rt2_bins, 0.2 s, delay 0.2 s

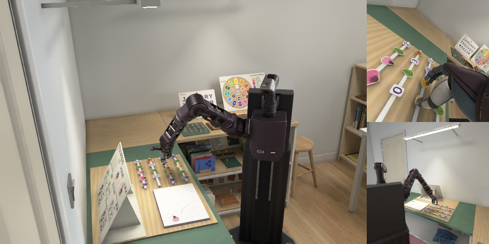R 159 -545 895, 5 -4 -100, -94 -35 -3, 44, tips 12 11 105, 20 67 105, 5 68 105, -8 34 55, -18 33 50. Base. Camera 1697 -6 1819, -89 -24 -39, -25 97 -3

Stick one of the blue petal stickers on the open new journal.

0 110 114 130 128 129 181 117 128 128 128 128 128 128 128 128 128 128 128 128 128 128 128 128 128 128
